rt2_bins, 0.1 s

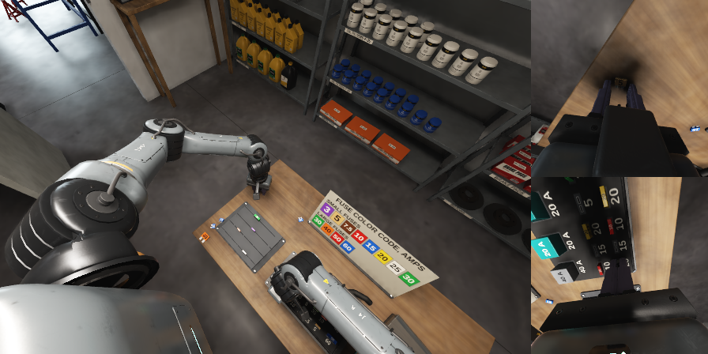R 261 51 63, 0 1 -100, -98 -19 0, 4. L 404 418 12, 0 0 -100, 65 -76 0, 31. Base. Camera 196 55 893, 27 40 -88, 84 -55 0

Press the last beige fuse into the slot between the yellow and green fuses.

0 128 129 128 128 128 128 255 128 128 128 128 128 128 172 128 128 128
